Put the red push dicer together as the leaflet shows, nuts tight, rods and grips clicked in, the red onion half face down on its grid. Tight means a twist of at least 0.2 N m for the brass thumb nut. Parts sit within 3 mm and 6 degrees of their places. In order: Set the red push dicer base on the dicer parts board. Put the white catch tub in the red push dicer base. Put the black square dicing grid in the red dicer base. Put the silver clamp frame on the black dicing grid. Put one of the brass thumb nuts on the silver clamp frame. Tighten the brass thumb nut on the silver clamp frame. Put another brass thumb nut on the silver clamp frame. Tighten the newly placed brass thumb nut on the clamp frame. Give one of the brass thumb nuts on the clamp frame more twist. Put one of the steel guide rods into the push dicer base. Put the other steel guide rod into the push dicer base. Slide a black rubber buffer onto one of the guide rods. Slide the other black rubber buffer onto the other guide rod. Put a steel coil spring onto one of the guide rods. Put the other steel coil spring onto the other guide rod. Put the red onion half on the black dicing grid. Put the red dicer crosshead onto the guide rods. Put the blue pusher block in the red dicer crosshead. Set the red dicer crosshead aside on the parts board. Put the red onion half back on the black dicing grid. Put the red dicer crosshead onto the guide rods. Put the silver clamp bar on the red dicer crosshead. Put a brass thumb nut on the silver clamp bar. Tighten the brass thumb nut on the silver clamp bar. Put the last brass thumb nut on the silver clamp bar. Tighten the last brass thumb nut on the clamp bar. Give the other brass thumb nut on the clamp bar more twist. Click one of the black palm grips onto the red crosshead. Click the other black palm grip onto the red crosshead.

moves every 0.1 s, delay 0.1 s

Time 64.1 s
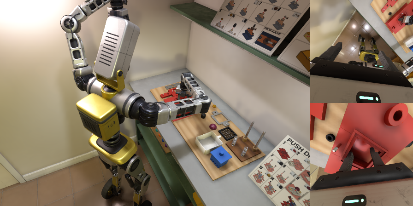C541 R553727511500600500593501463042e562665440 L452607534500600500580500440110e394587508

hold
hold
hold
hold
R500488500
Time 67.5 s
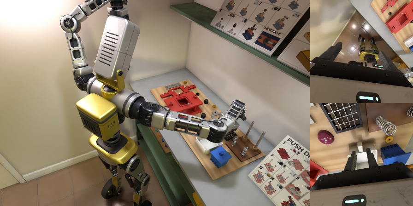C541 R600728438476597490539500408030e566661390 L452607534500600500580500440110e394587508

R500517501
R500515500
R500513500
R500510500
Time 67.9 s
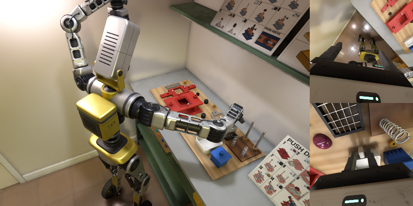C541 R599735438476597490539500408030e566663392 L452607534500600500580500440110e394587508

R500507500
R500503500
hold
hold
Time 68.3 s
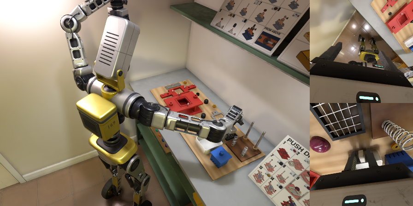C541 R599738438476597490539500408030e566664392 L452607534500600500580500440110e394587508

R500500500500500500470
hold
hold
hold
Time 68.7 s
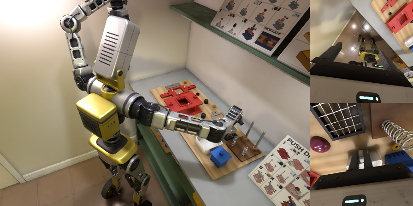C541 R599738438476597490539500408013e566664392 L452607534500600500580500440110e394587508

R499495501
R496486502
R491484506500506500500
R484491511500516501500
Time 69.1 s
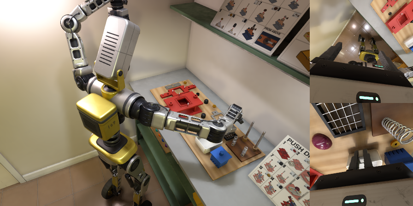C541 R598734439477597491536500407014e566662391 L452607534500600500580500440110e394587508

R481498514500525501500
R482500514500530501500
R485500513500533500500
R487500511500535500500
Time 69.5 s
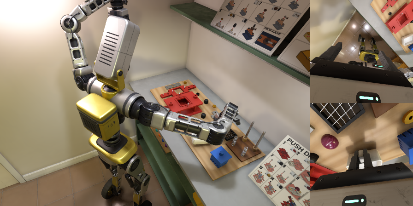C541 R590733445475597501494500400014e565662387 L452607534500600500580500440110e394587508

R487501511500535501500
R488500511500534501500
R488500511500534500500
R488500511500535500500
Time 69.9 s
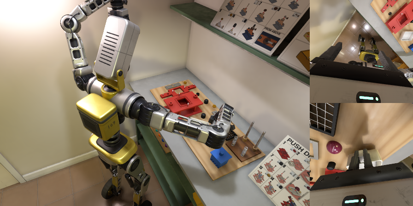C541 R585734450479597514445500416014e563661382 L452607534500600500580500440110e394587508

R487500511500535500500
R486501512500534501500
R485501512500529501500
R484500512500520500500
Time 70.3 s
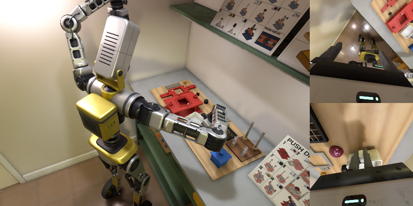C541 R579734455488597522412500452014e562660378 L452607534500600500580500440110e394587508

R487500509501511500500
hold
R499500500500501501500
R500500500
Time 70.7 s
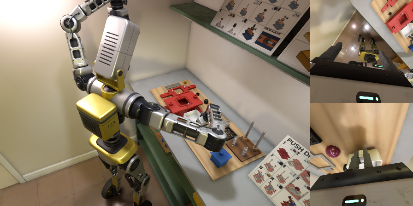C541 R576734457490597523408500461014e562660378 L452607534500600500580500440110e394587508

hold
R498499504e503497505
R495500511
R492500520
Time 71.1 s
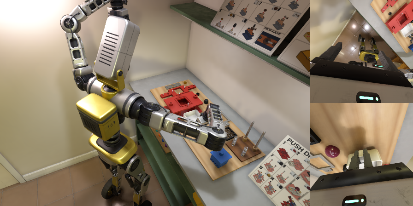C541 R575734460490597523408500461014e562660380 L452607534500600500580500440110e394587508

R489501526
R488500531
R486499534
R485499535
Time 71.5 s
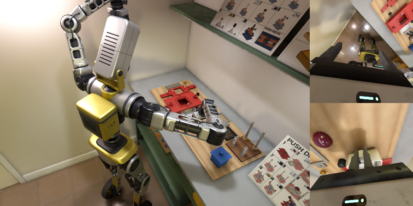C541 R569735472490597523408499461014e566663390 L452607534500600500580500440110e394587508

R485500535
R486500533
R487500531
R489499526
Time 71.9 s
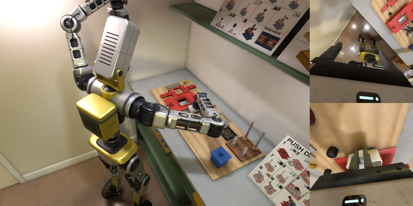C541 R563735487489597523408499461014e568666404 L452607534500600500580500440110e394587508

R492500519
R494500513
R496501508
R498501504
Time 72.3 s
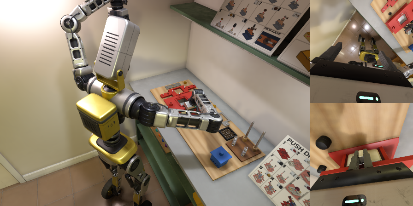C541 R561735493490597523408499461014e568667410 L452607534500600500580500440110e394587508

R499502502
hold
R500501500
R500501500500500500500
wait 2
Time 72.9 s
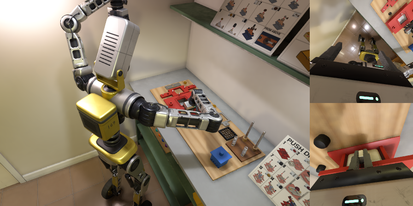C541 R560735493490597524408500461014e568668410 L452607534500600500580500440110e394587508

R500501500500500500517
hold
hold
hold
hold
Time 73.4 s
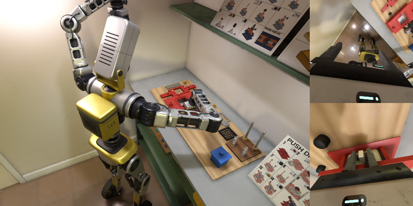C541 R560735493490597524408500461031e568668410 L452607534500600500580500440110e394587508

hold
R503492492
R507484482499499500500
R510477474497493498500
R511474469493486496500
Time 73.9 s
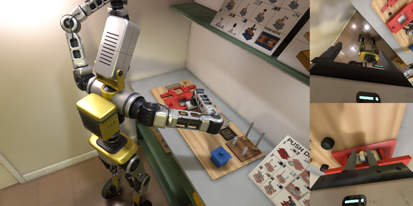C541 R563729487490597521410500457031e568665404 L452607534500600500580500440110e394587508

R511474469490478494500e501483490
R510476471488473492500
R509479474487470489500
R510480475488470488500
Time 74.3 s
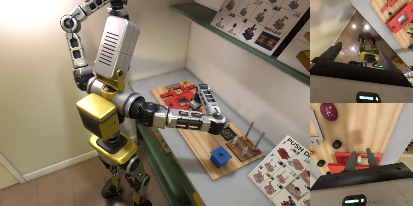C541 R567719474498600503432501427031e568659401 L452607534500600500580500440110e394587508

R511479476490470487500
R512478476492470486500
R512477476493471486500
R512477477495474487500
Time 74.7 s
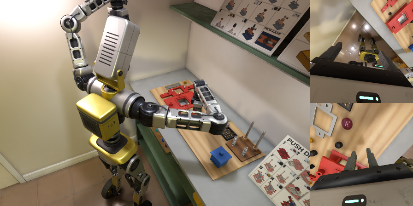C541 R572709464519598494470500405031e567655395 L452607534500600500580500440110e394587508

R509480480497482490500
R506485485499491495500
R503492492499497498500
hold
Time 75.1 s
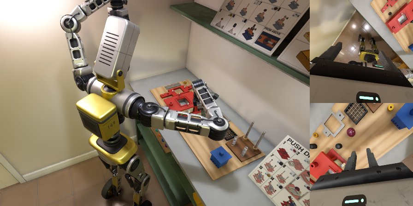C541 R575703457529596496488500401031e565654387 L452607534500600500580500440110e394587508

R500500500500500500500
hold
B500500501
B500500511
